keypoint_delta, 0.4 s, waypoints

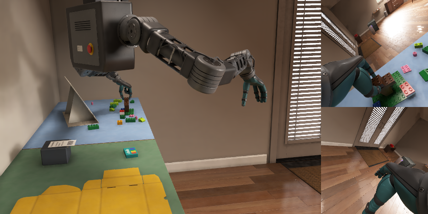R 400 314 1359, 0 100 0, 78 0 62, 96, tips 15 -12 123, 21 106 124, 4 106 125, -13 107 122. L -255 446 2159, 1 100 0, -100 1 -8, 15, tips 16 -25 124, 15 -66 125, 7 -45 63, -10 -43 56. Base. Camera 1334, -1 23 97, 100 3 0

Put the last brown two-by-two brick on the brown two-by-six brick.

L499506498514500502485500499t503470489i504527488m500500501r500500500
